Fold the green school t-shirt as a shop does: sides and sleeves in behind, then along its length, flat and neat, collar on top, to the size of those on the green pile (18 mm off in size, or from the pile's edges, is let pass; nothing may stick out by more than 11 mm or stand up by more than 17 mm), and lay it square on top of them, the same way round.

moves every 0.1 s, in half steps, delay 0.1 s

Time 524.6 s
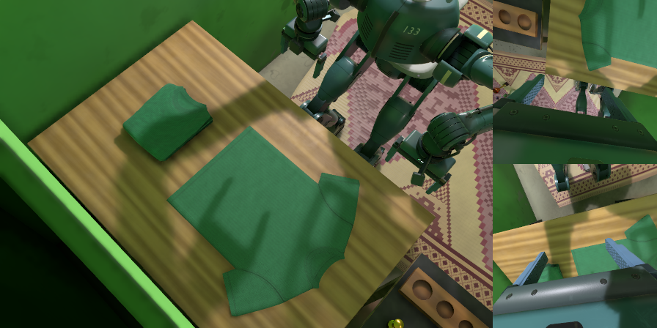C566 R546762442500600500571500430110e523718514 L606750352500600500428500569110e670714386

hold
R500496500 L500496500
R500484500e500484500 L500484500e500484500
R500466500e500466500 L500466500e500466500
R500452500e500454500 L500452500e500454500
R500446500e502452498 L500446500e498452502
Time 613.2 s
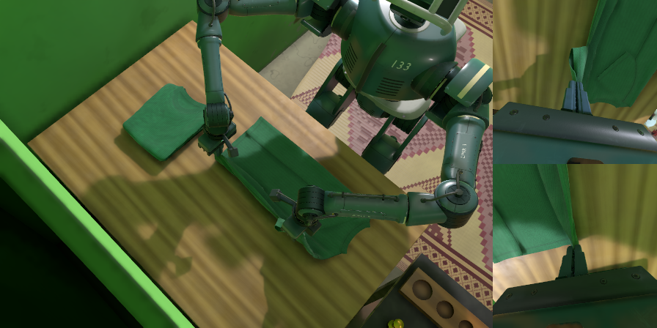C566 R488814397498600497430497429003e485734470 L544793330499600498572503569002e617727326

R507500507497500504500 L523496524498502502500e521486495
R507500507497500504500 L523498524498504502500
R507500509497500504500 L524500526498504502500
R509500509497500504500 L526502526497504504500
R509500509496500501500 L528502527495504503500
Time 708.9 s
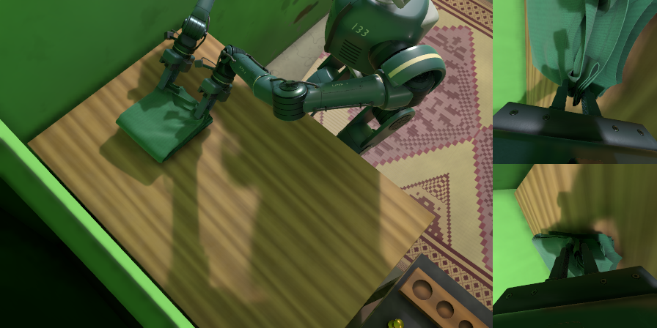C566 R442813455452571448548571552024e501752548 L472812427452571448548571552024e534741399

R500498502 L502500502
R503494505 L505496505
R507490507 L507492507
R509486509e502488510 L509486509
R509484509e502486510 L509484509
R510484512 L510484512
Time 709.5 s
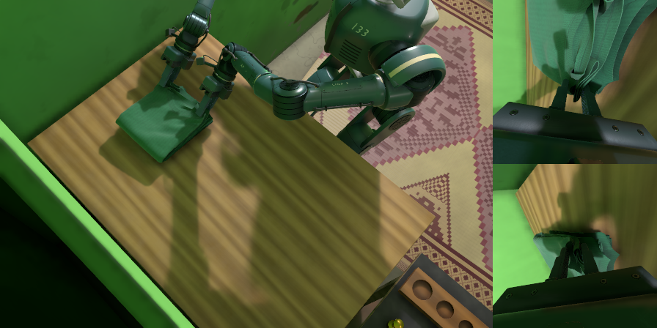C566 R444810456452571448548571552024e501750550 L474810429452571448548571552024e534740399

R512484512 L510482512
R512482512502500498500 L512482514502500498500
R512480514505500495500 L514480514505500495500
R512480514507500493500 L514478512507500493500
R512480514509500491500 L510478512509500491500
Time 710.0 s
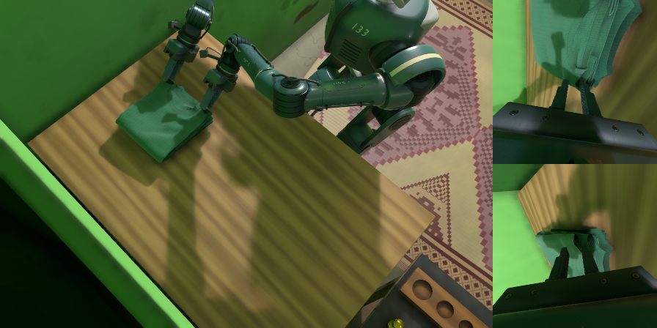C566 R447805460453573450550568553024e503747554 L477805432454573450550568554024e534737399

R509478509512500490500 L509478509512500490500
R507476507514500488500 L507476507512500488500
R507474505515500484500 L505474507514500486500
R505474505517500482500e489470482 L505474507517500484500
R505472505519498483500e486468476 L503474505519500483500
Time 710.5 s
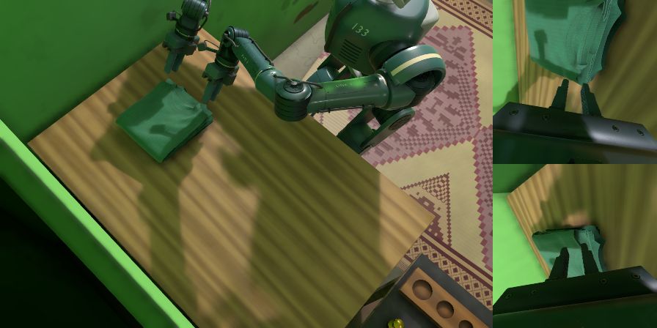C566 R449799462462583459557556560024e502742553 L479799435462583459556556561024e535734395

R504472503519498485500 L502472500519500483500e505484481
R502472500514500486500 L500472500517500484500e504486484
R500474500514500486500 L500472500514500488500
R500474498514500488500 L500476500512500490500
R498474498512500490500 L498474498512500490500
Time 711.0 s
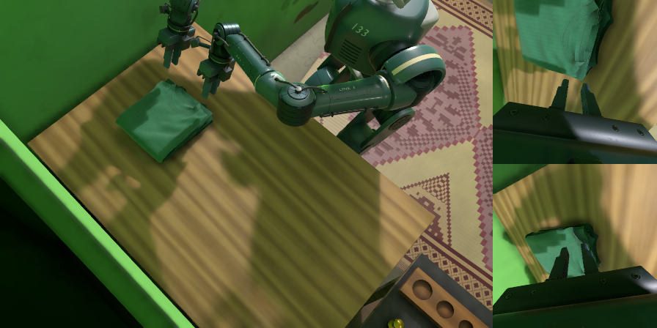C566 R449792463474593472563538568024e498735546 L479792435474592472563538568024e536731390

R496474497510500489500 L498474498512500490500
R498478498509500491500 L498476498509500491500
R498478498509500491500 L496480497507500491500
R496480497507500493500 L496482497507500493500
R497482495507500495500 L496482497507500493500
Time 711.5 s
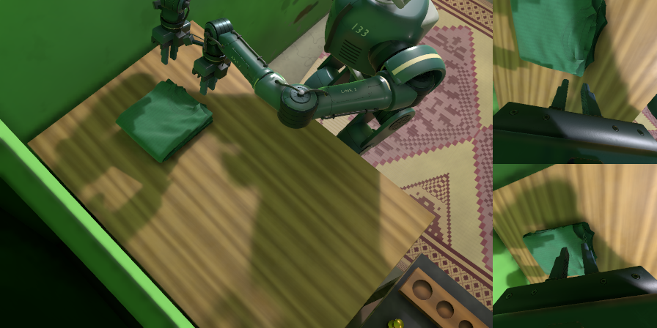C566 R449785462482597481565526571024e496731539 L479786434482597481566526571024e537729388

R497484495507500495500 L497484495505500495500
R499486496505500495500 L497486495505500497500
R498490498 L498490498502500498500
hold
hold
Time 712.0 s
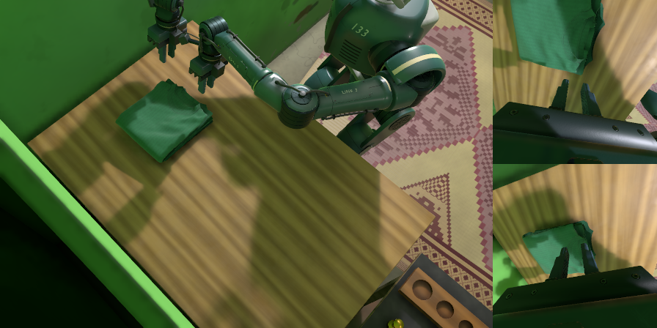C566 R448782461486598484566521572024e495729534 L478782434486598485566521572024e537729388

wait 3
R496508497502500498484 L496506497502500498483
R493514493 L493514495503500496500
R492520489505500497500 L491522491505500497500
R490522488505500497500 L491524491505500497500
R490526488505500495500 L489524490505500495500
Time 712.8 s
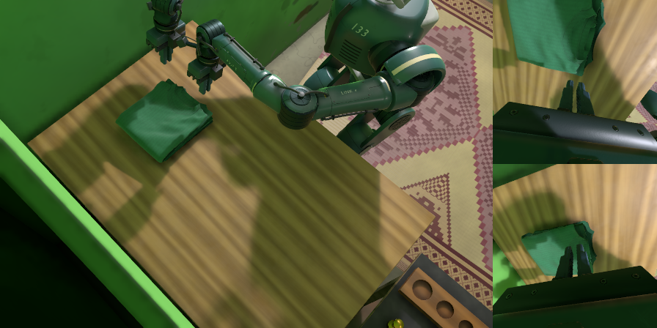C566 R447785460487598486567519572007e494730531 L477785433487598486567519572005e537730388

R488530488505500495500 L489528492505500495500
R488532488505500495500 L489532492507500495500
R490532486507500495500 L489534490507500495500
R492534489507500495500 L491534491507500495500
R492536489507500495500 L491536493505500495500e502516502
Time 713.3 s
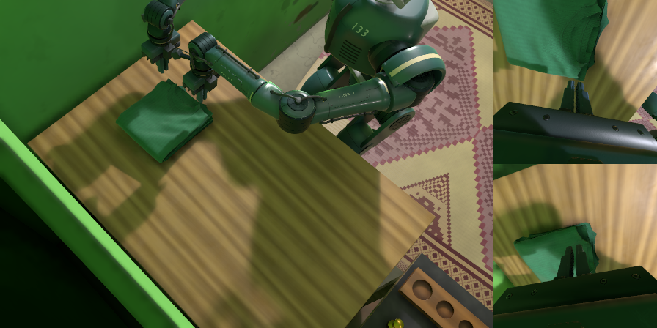C566 R444792457492599491567512573007e493733522 L474792430492599492568511573005e537736388

R491538493505500495500 L491538493505500495500e501516504
R493538493505500495500 L493536495505500495500
R493538493505500497500 L495538495505500495500
R495540495505500497500 L497538495505500497500
R494538497 L495538495504500499500
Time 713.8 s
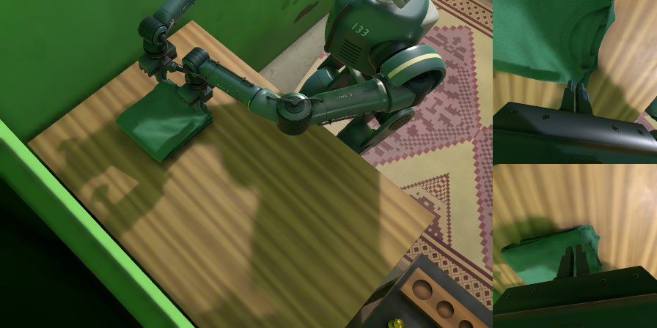C566 R442802454497600496568505573007e493738513 L472802428497600496568505573005e536741390

R497536495502500498500 L494536497502500498500
R497532495502500498500 L496532497502500498500
R498530498502500498500 L498530498502500498500
R498528500502500498500 L498528498502500498500
R498524498502500498497 L500522500
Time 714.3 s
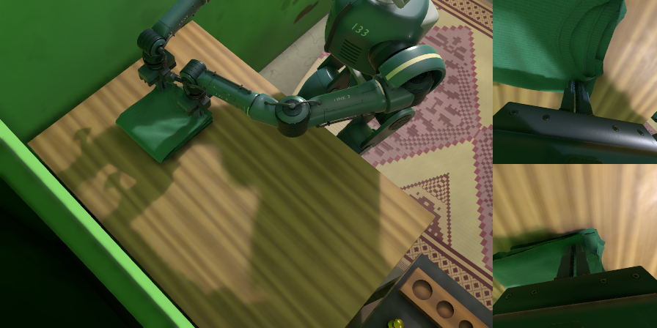C566 R441811454499600499568501574007e493743508 L471811427499600499568501573005e536747391

R500514498 L500512500
L500508500500500498500
R502508502500500498508
L500506500
hold
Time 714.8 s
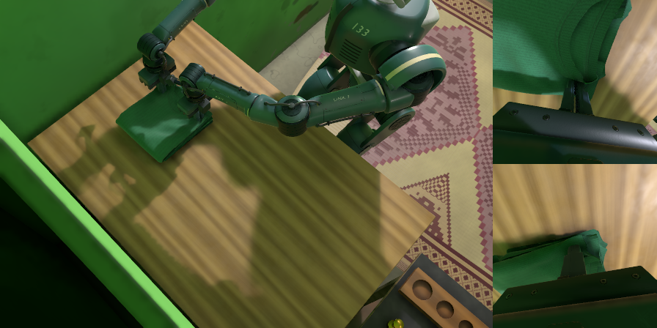C566 R441814453500600500568501574000e494745505 L471814427500600500568500573005e536748392

hold
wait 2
R500504500 L500502500
R500500500 L500500500
R502500502 L502500502
R505502505 L503500505
